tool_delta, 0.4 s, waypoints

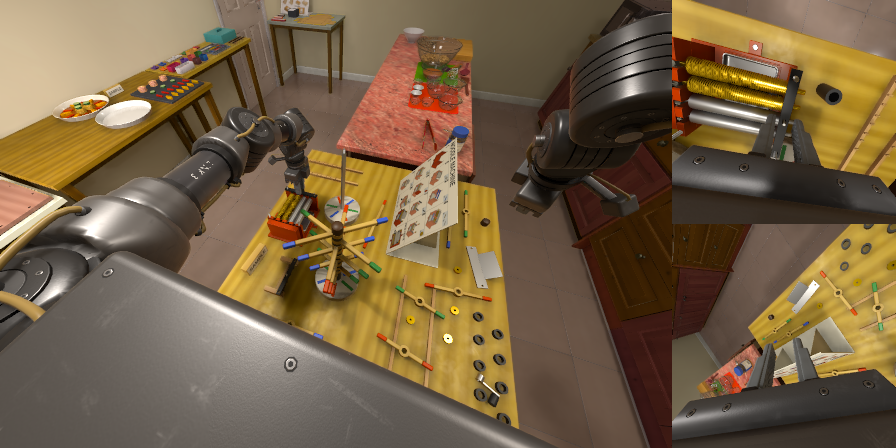R 392 341 304, 42 86 28, -60 49 -63, 26. L -143 641 642, -1 100 0, 32 0 95, 24. Base. Head 22 54. Camera 760, 0 81 59, 100 0 0

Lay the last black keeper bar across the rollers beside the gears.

R500500500 L501500481500500500500 B500500500 E500500
